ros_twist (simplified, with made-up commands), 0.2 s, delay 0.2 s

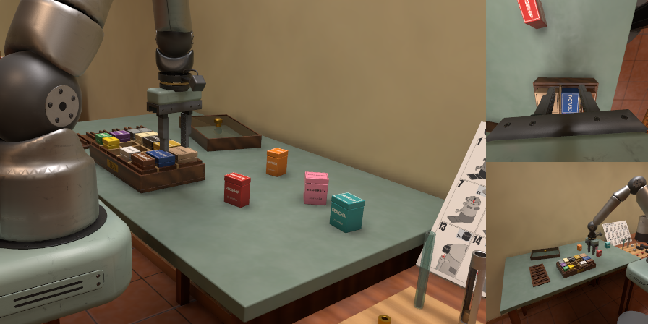R 395 296 105, 0 0 -100, -99 -14 0, 44. Base. Camera -112 -650 411, 56 77 -31, 81 -58 4

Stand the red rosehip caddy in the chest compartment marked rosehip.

twist: {linear: {x: 0.119, y: -0.235, z: -0.003}, angular: {x: 0.01, y: 0.00, z: 0.19}}
gripper: {position: 0.044}
cmd_vel: {linear: {x: 0.000, y: 0.000}, angular: {z: 0.00}}
